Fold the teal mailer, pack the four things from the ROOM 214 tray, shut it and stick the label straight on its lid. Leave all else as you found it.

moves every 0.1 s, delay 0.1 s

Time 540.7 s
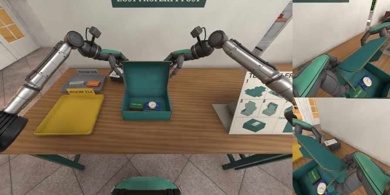C547 R527568359450584478458498591050t515514624i521580625m504579625r487580622l473582609e604549277 L474570359550584478457502410050t515486624i521420625m504420625r487421622l473418609e401560278 E500539

R499516474509500500500 L500516474510500500500i501501500
R499514481507499501500 L500514481507500500500
R500514485506499501500i501498500 L500513486506501499500
R500512487506499500500 L500512488506501500500
R500508492i500497500 L500508492504500500500i500502500
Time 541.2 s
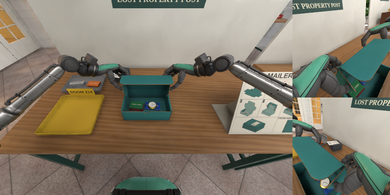C547 R527575347449586493458482589051t515514624i521581625m504579625r487580622l473582609e615552264 L474577347550586493457518411051t514486624i522420625m504420625r487421622l473418609e390564264 E500539

R500503497501500500500
Li499502500
R500501500t501500501i500497500
hold
R505498501i500497500 Lt501499500
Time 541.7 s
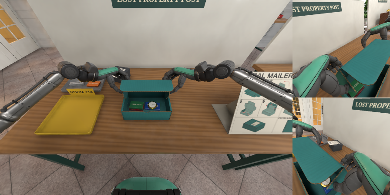C547 R527577345449586496458479588051t515514624i521580625m504579625r487580622l473582609e616552261 L474579345550586496457521412050t514486624i521421625m504420625r487421622l473418609e389565261 E500539

R512495504
R521492506
R525488506499501499500 Li500501500
R513478502496505494500i500501500 Lt501500501
R496469498494508489500
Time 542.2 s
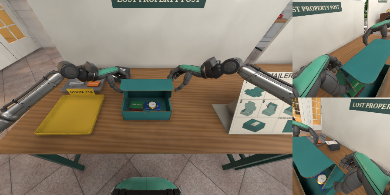C547 R534574347450586496458480589049t515514625i521577625m504579625r487580622l473582609e618550260 L474579345550586496457521412050t515486624i521420625m504420625r487421622l473418609e389565261 E500539

R480470495493510485500i500502500
R472478495493511485500e479488535
R467486495493511485500e473487539
R464490495493510485500 Lt500500499
R460492495493510486500
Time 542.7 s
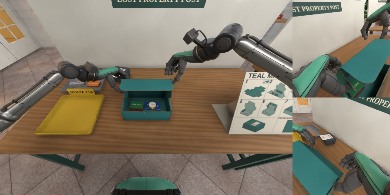C547 R526563345470595491473501596052t513513625i521579625m504579625r487580622l473582609e610544274 L474579345550586496457521412050t515486625i521420625m504420625r487421622l473418609e389565261 E500539

R458493495493511486500t504504499 Li501502500
R457494495493511486500t507507500
R453495495493510486500t517509501
R447502495494509489500t524511503e439483528
R443508496496507493500t536515506e441488521 Lt504496501
